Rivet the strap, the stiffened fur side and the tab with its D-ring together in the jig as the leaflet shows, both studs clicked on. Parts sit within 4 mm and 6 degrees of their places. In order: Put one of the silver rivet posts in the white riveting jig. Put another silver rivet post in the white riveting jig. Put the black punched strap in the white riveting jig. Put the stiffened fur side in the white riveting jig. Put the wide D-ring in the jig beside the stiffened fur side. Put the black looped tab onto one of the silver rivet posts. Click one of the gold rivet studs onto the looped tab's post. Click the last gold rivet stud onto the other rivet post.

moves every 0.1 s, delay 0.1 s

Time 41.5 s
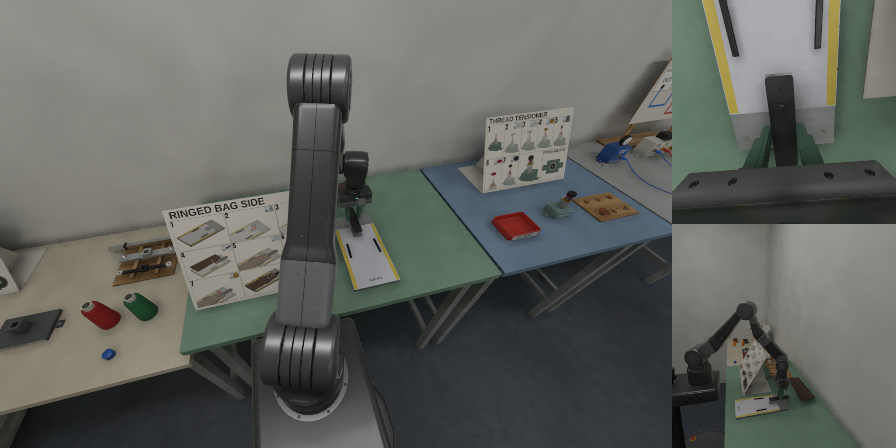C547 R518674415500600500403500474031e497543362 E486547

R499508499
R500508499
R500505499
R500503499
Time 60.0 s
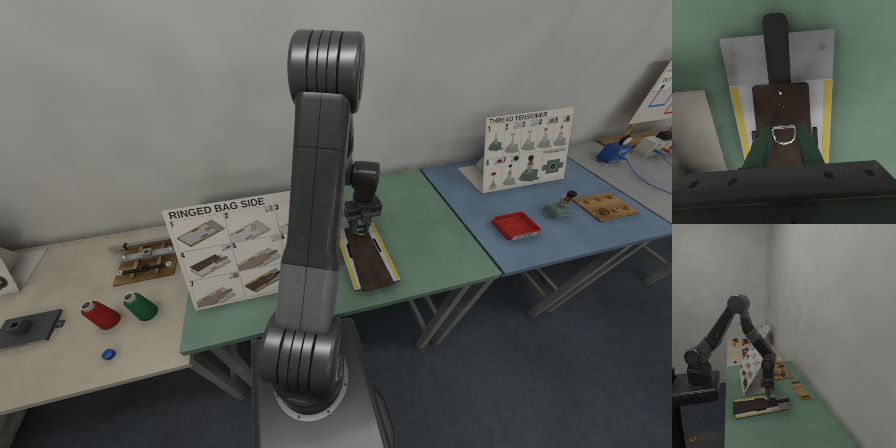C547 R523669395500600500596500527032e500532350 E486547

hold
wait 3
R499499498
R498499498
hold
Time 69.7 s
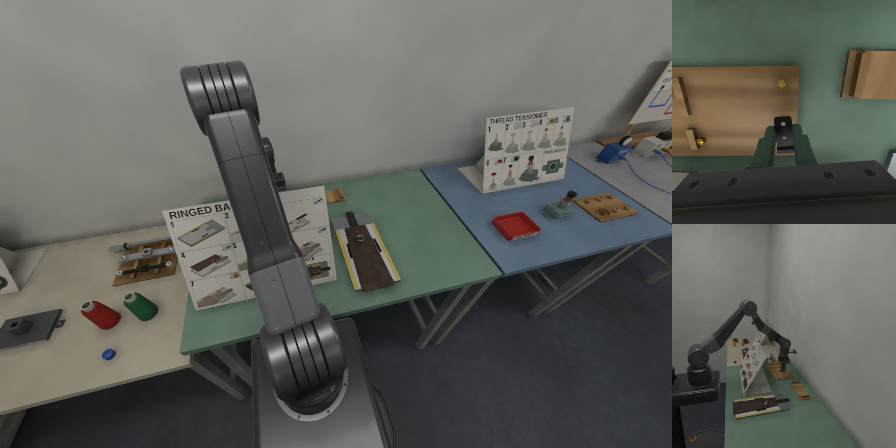C547 R450667422499600500593501537021e462543357 E486547

R554499498500497499500
R554499499500497500500
R554499499500498500500
R553499497500498500500
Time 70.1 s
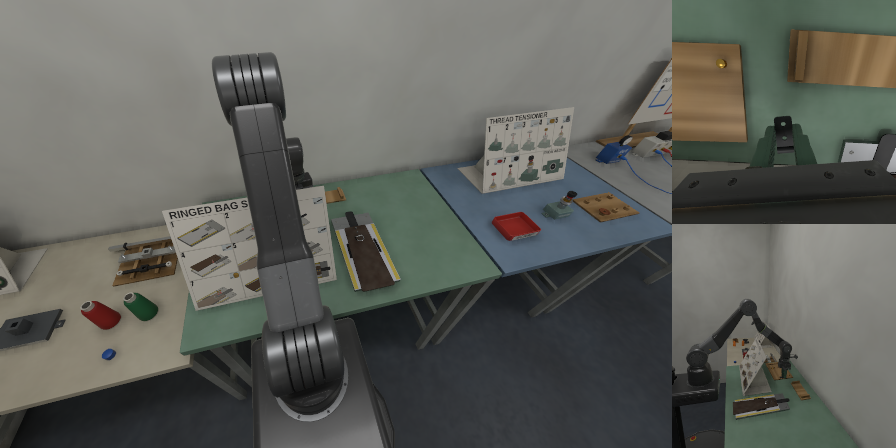C547 R476666422499600500591500541021e474541358 E486547

R552499494
R550498490500501499500
R548498485500503499500
R546498479500505499500
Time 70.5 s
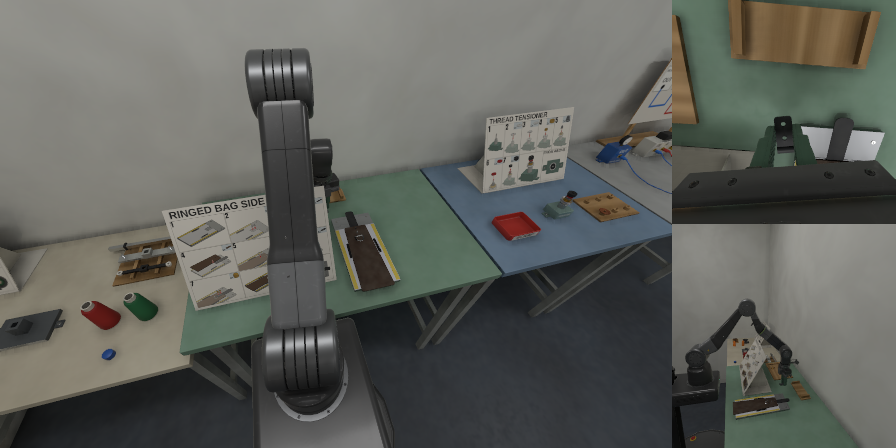C547 R495666420500600500591500540021e485539358 E486547

R545497474500506500500
R543497470500508500500
R539499469500509499500
R529505475500507499500
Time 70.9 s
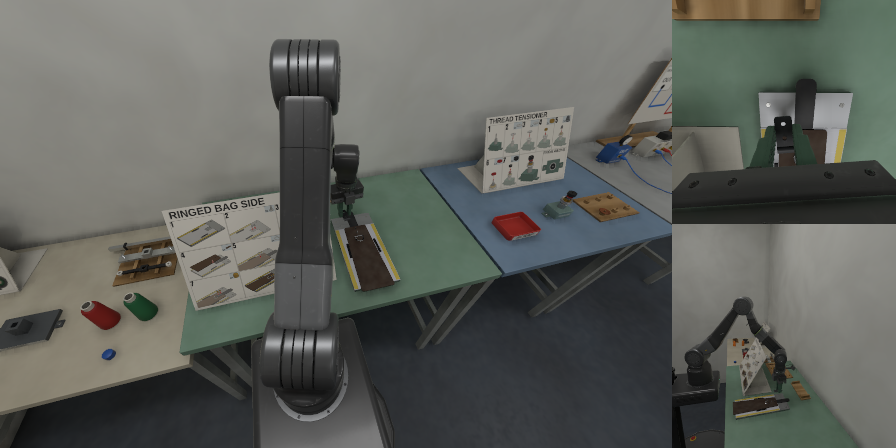C547 R516665407500600500596500529021e496534353 E486547

R518510484500504500500
R508508492
hold
hold
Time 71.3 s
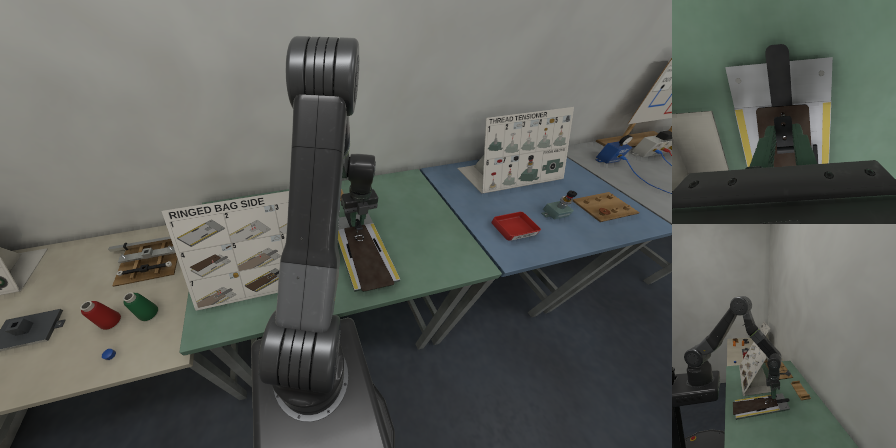C547 R521668403499600500597500526021e499535353 E486547

hold
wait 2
R498500499
hold
hold
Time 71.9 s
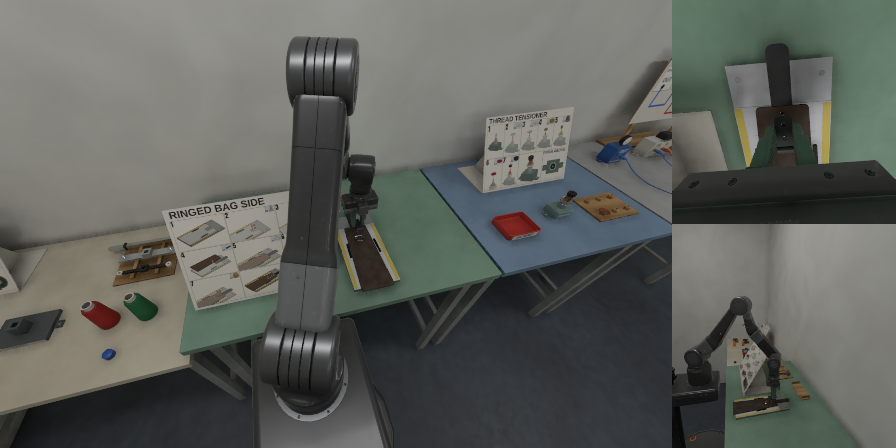C547 R521669403500600500597500526021e499535354 E486547

R499499499
hold
R499500499
R500509499
R500520499
R500520499
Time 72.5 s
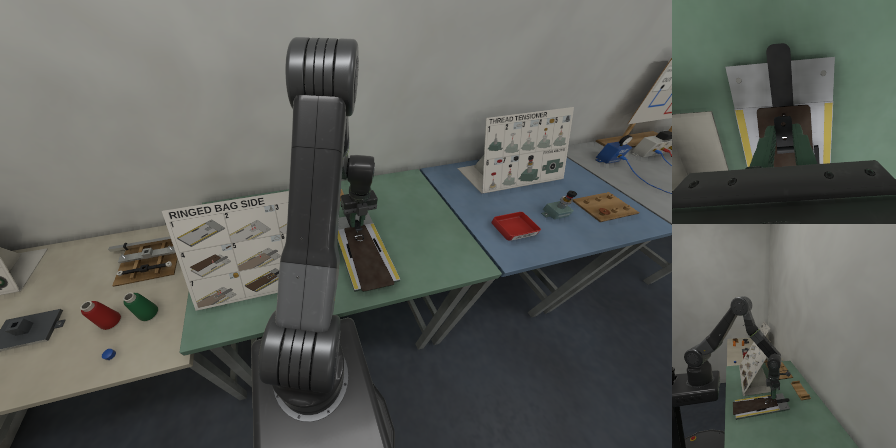C547 R521671404500600500597500526021e499538357 E486547

R500513499
R500506498
R499503498
R499501499
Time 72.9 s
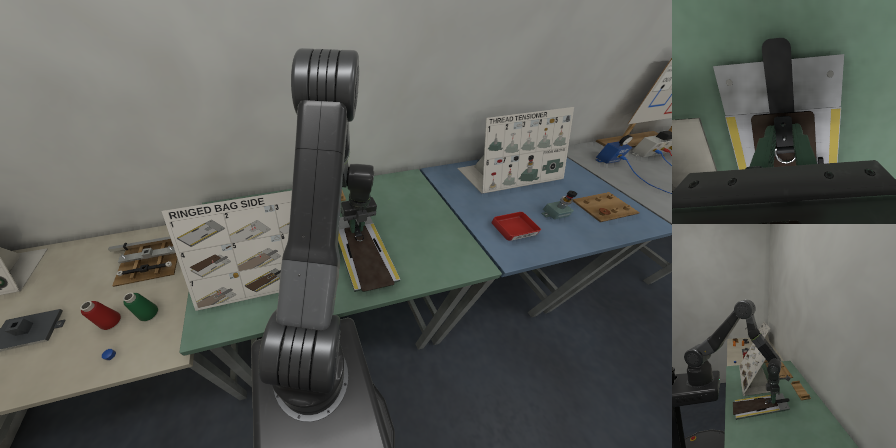C547 R521677403500600500597500526021e499540359 E486547

hold
hold
hold
R500499499500501500511
hold
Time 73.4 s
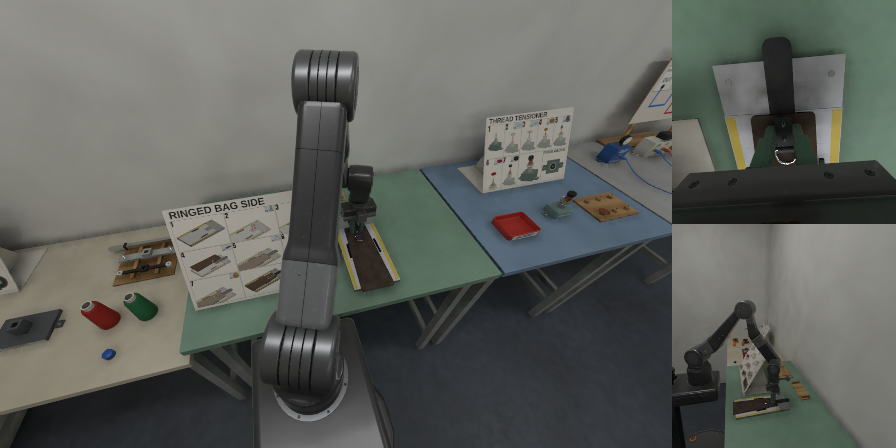C547 R521677403500600500597500526021e499540359 E486547

hold
hold
hold
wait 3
R499484500
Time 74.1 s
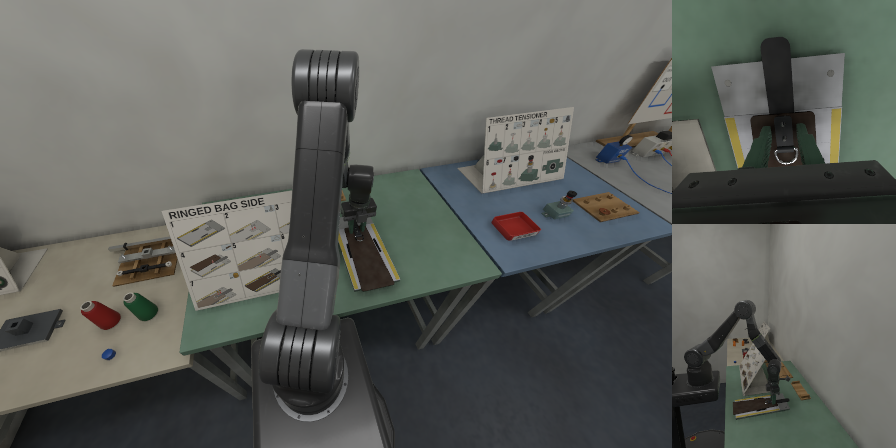C547 R521677403500600500597500525032e499540359 E486547

R496471502500501500500
R488472510500504500500
R480482521500508500497
R471491531500513500500
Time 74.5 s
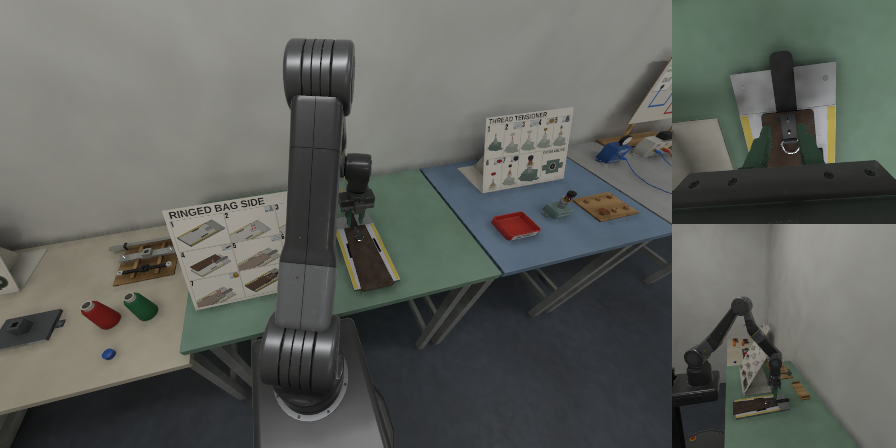C547 R515667410500600500599500517032e496536355 E486547

R464497534500516500500
R459499528500517500500
R456499518500518500500
R452499507501519500500
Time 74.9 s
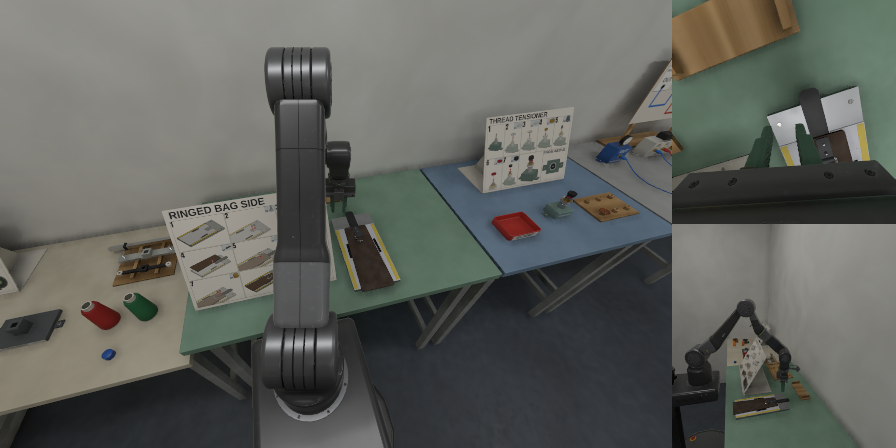C547 R497666420500600500600500491029e486539359 E486547

R449499499501520500500
R448499492500521500500
R447499488500522501500
R446499486500522501500
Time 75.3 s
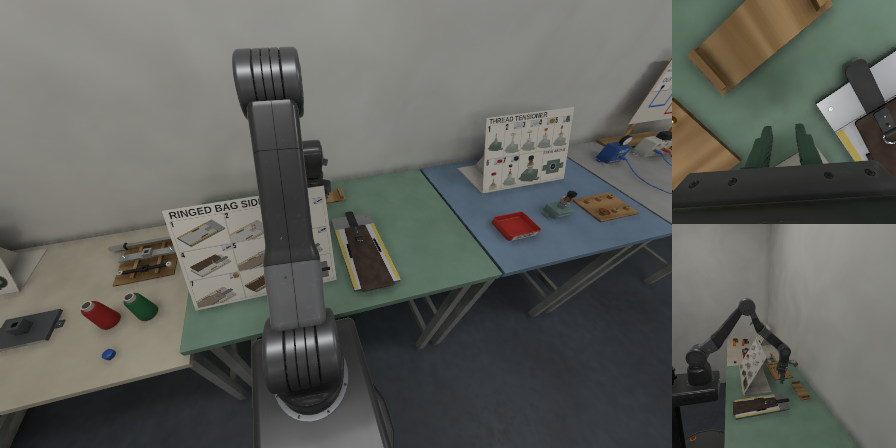C547 R478666418500600500593500464029e474538356 E486547

R446499486500522500500
R445499486500522500500
R446499486500522501497
R446499486500522501500
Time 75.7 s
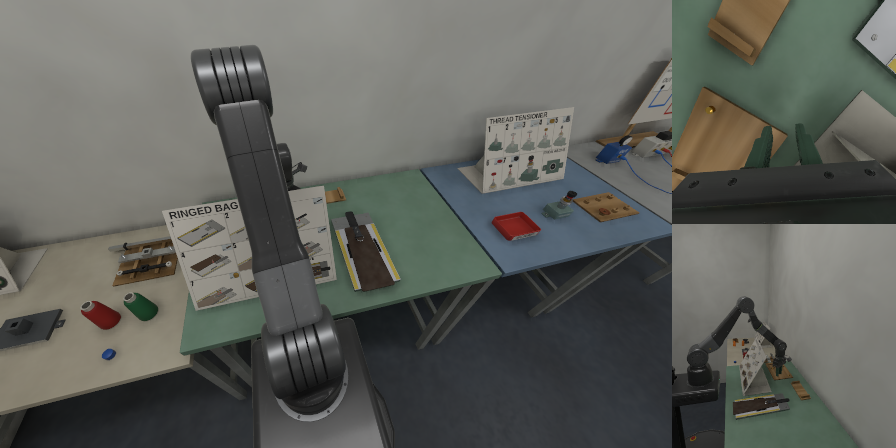C547 R454666412500600500577500436029e462538351 E486547

R446499487500522500497
R446499487500522500500
R447499486500522501500
R447500486501522501500
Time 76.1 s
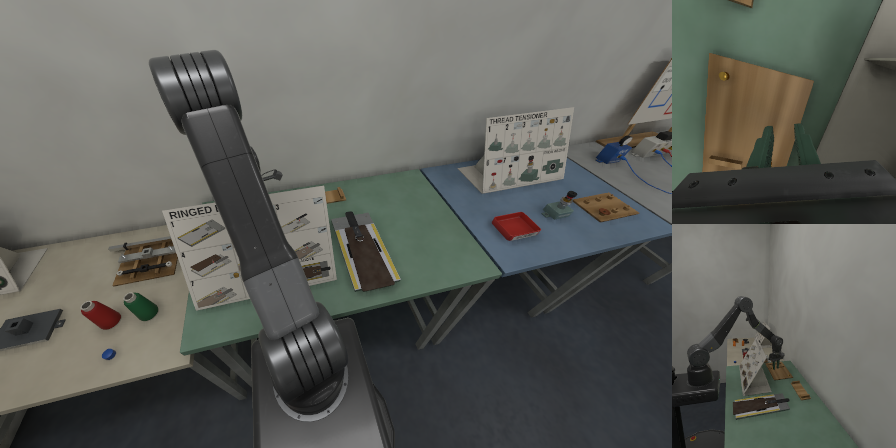C547 R431666406501600500552499415026e450539347 E486547

R450501487501521501500
R461506490500516500500
R476511494500510500500
R489509497500505501500
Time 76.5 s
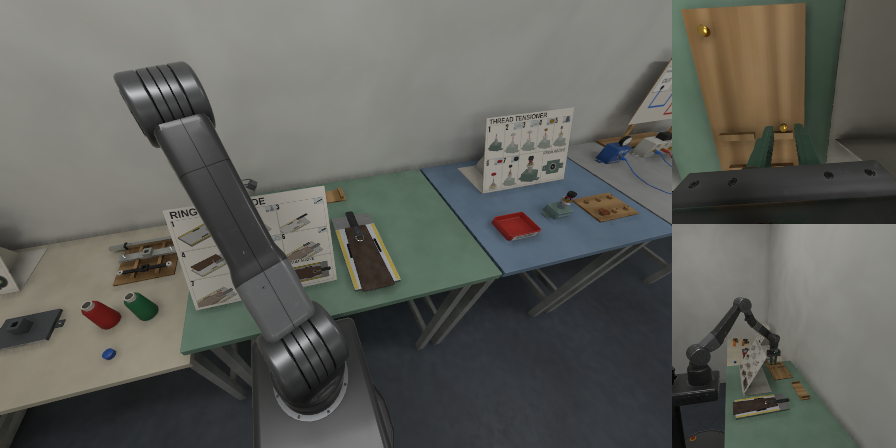C547 R414669402501600500530500405026e441543344 E486547

hold
hold
hold
hold
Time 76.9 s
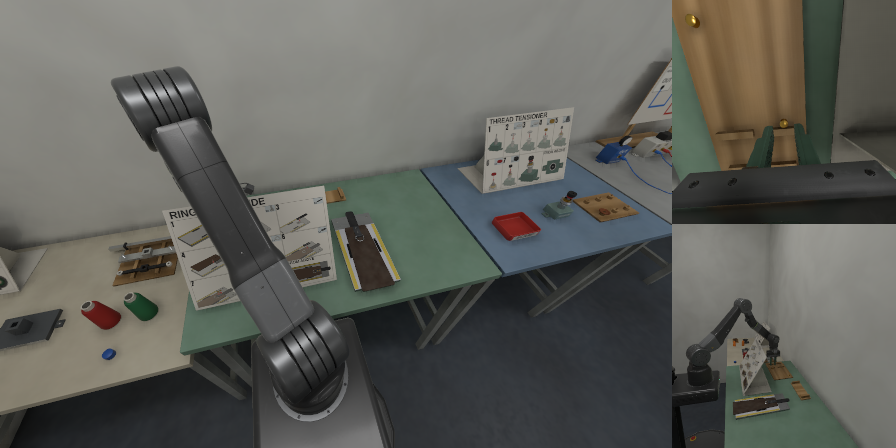C547 R413670401500600500529500404026e440543344 E486547

hold
hold
R502499499
R503499500
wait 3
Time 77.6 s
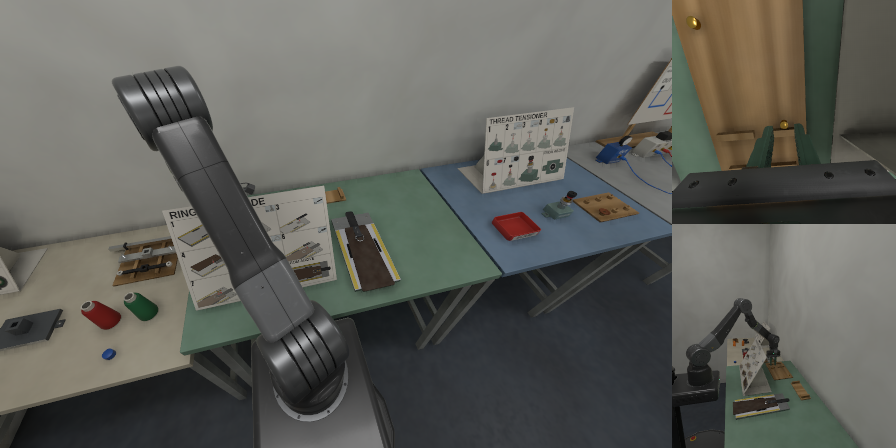C547 R414670402500600500529500404026e440543344 E486547

R501510499
R500520499
R500522500
R501516500
R502508499
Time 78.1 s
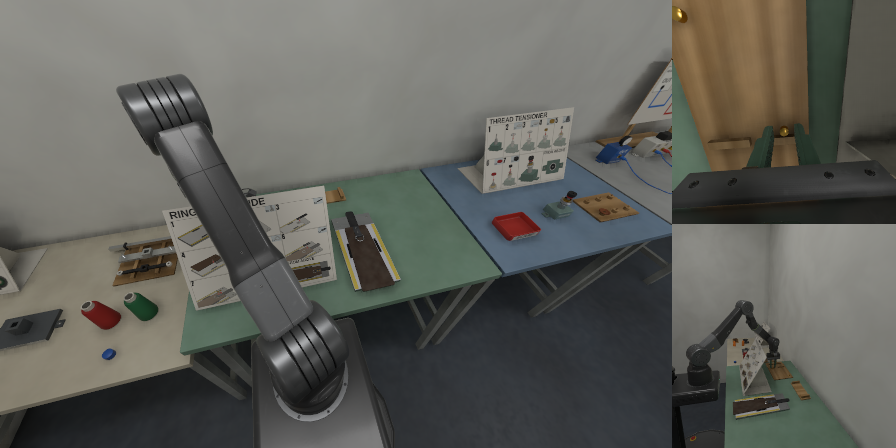C547 R414678402500600500529500404026e438548347 E486547

hold
hold
R500499499500500500474
hold
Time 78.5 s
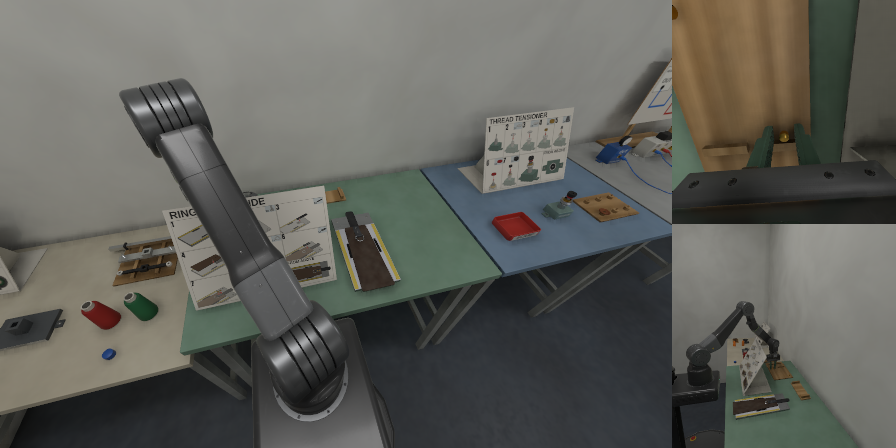C547 R414679401500600500529500404026e437548348 E486547

hold
R501499500
hold
hold
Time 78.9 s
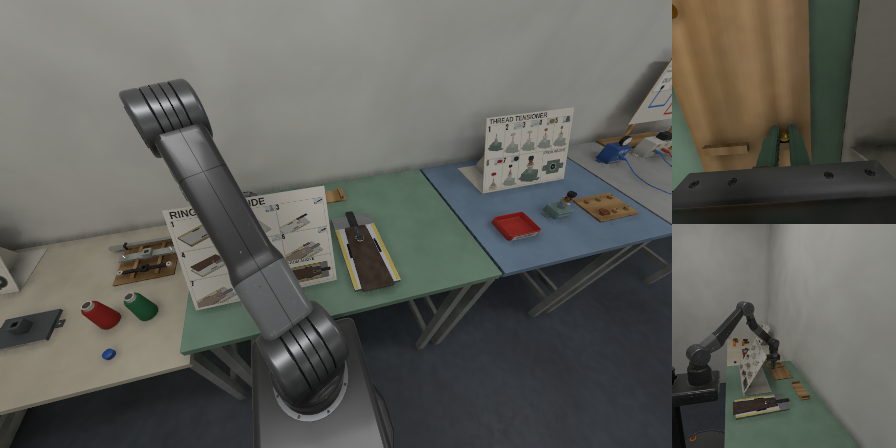C547 R414679402500600500529500404011e437548348 E486547

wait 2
R501485499
R503471500500499500500
R510469501500495500500
R520477504500491500500
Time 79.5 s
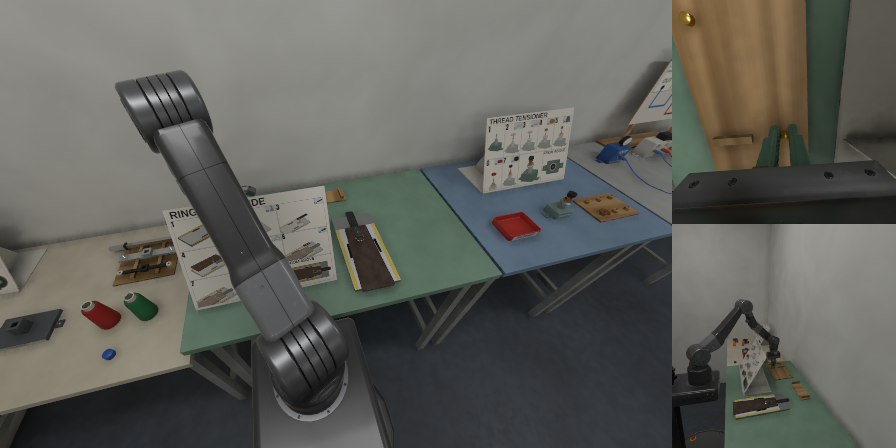C547 R415670402500600500532500405011e441543345 E486547

R533486509500484500500
R545494512500477500500
R551497513500474500500
R552498513500474500500
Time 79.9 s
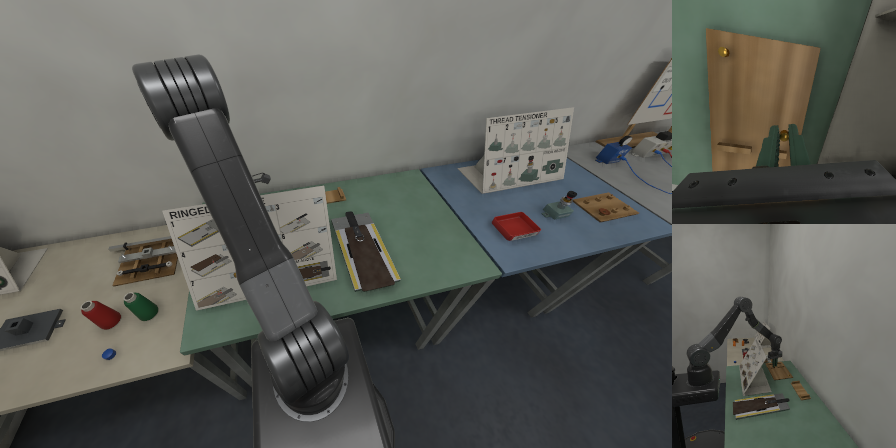C547 R435666408499600500562500422011e451539347 E486547

R552498513500473500500
R551499513500473499500
R551499513500473499500
R551499513500473499500
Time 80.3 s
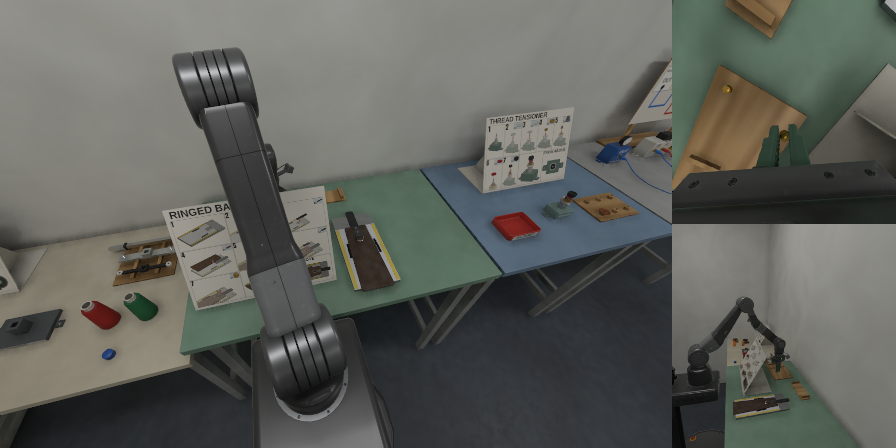C547 R456666414500600500588500452011e462538352 E486547

R552498513500473500500
R552498513501474500500
R551498513501474500500
R550499512500473499500
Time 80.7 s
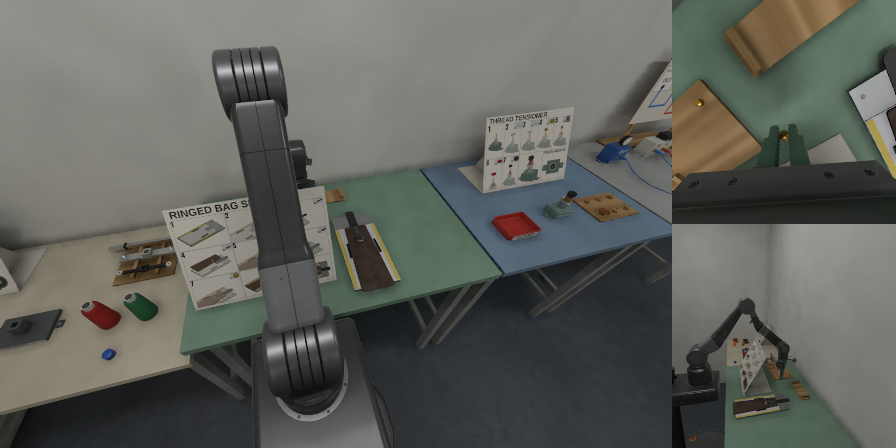C547 R478665420499600500599501490011e474539356 E486547

R550499509500475499500
R548498503500478500500
R546497495501483500500
R544498487501487499500
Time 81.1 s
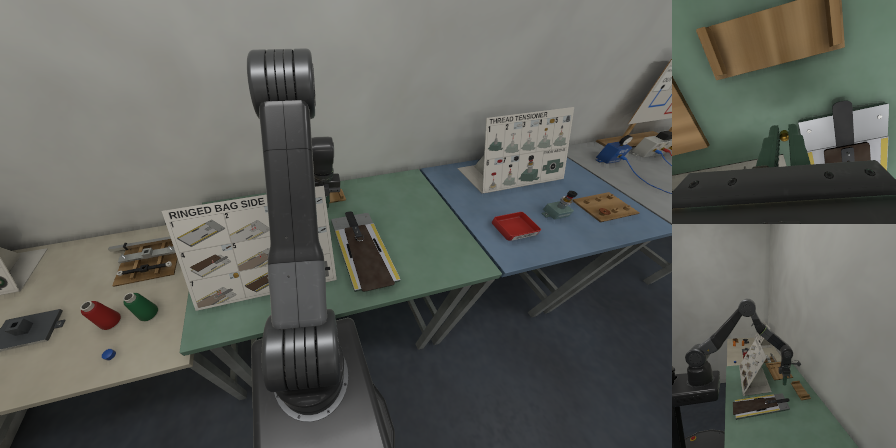C547 R498665421499600500598501519011e485539358 E486547

R541497478500491499500
R539497471500495500500
R537497466
R534498465
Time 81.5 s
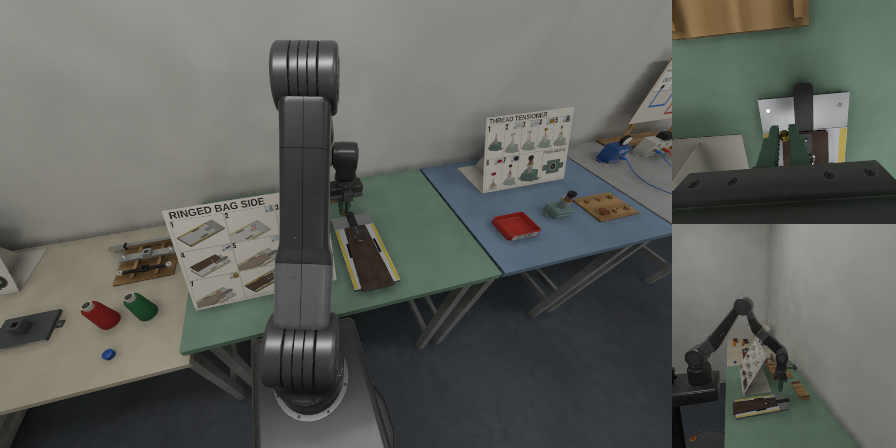C547 R515664409499600501597501526011e494535354 E486547

R526504472
R516510482
R507509491499500499500
hold
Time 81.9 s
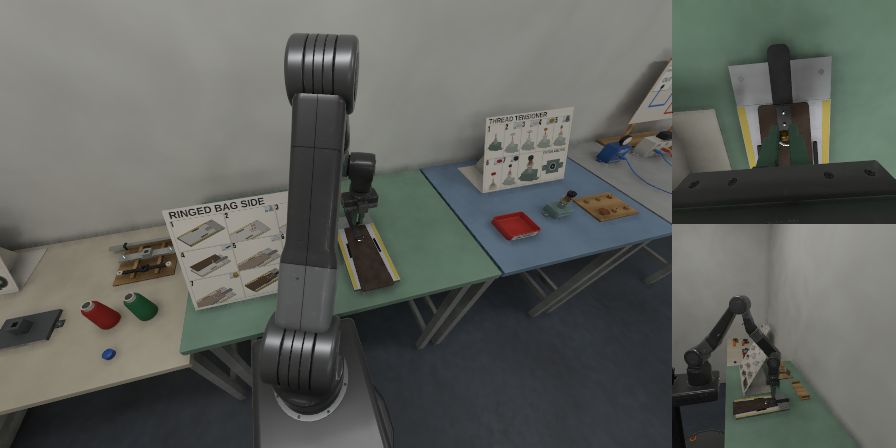C547 R522667403500600500597500526011e499534352 E486547

R499500499
hold
hold
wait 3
R498499498
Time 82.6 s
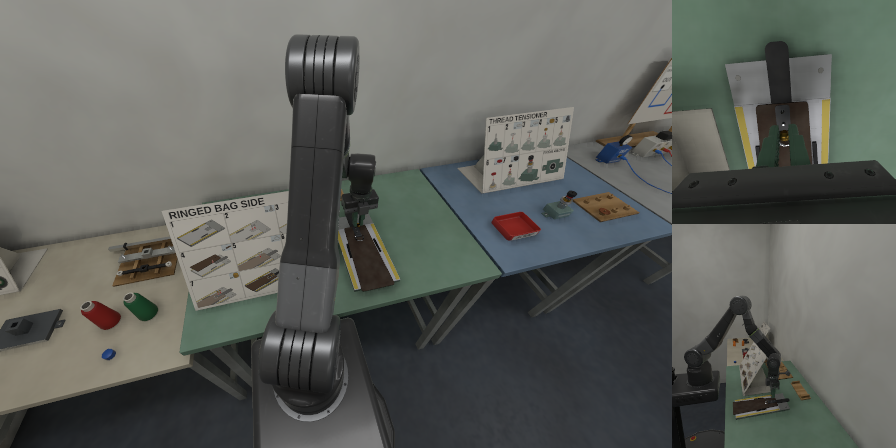C547 R521668403500600500597500526011e499534353 E486547

hold
hold
hold
R500511499
R500522500
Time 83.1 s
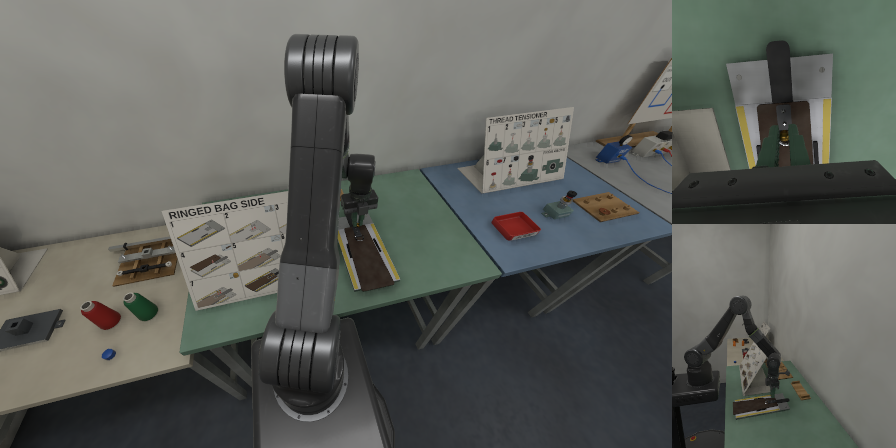C547 R521669403500600500597500526011e499535354 E486547

R500522500
R500512499
R499504498
hold
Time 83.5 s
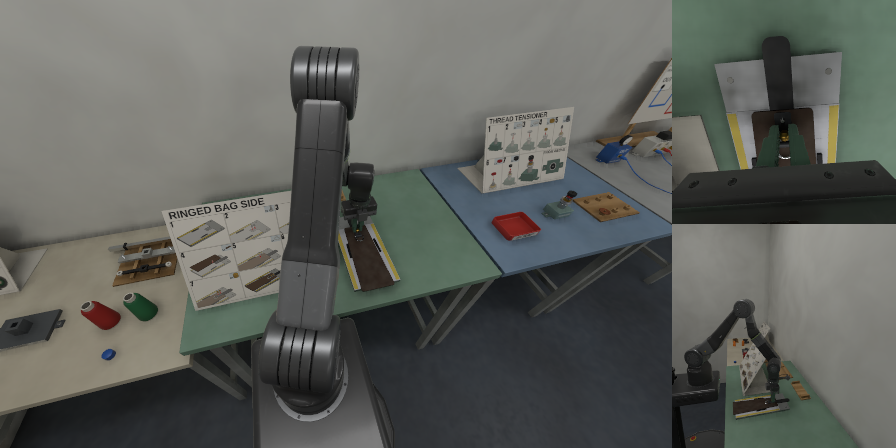C547 R521676403500600500597500526011e499539358 E486547

R499500499
hold
hold
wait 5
R500502499
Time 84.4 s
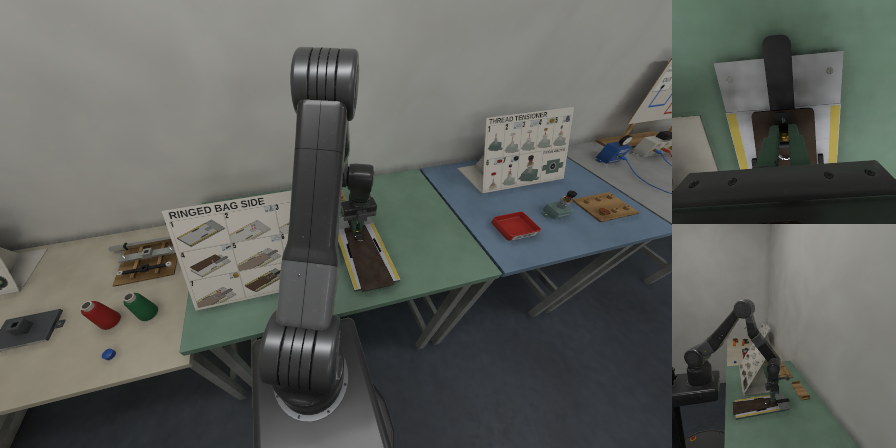C547 R521676403500600500597500526011e499539358 E486547

R500504499
R500506499
R500508499
hold
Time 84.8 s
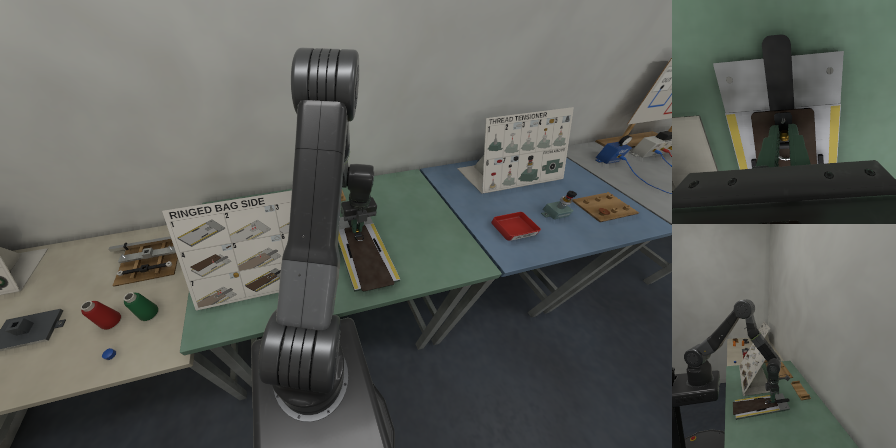C547 R521676403500600500597500526011e499540359 E486547

hold
R500502499
R500498499
R499497499
R499497499
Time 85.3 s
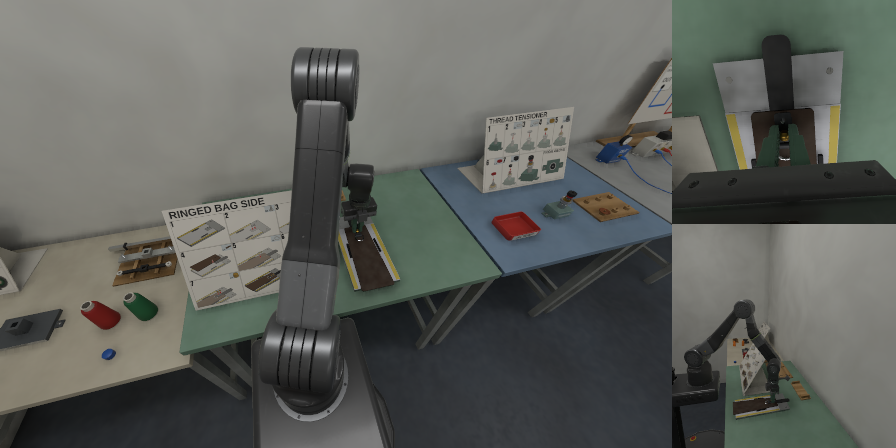C547 R521676403500600500597500526011e499539358 E486547

hold
R500498499
hold
hold
hold
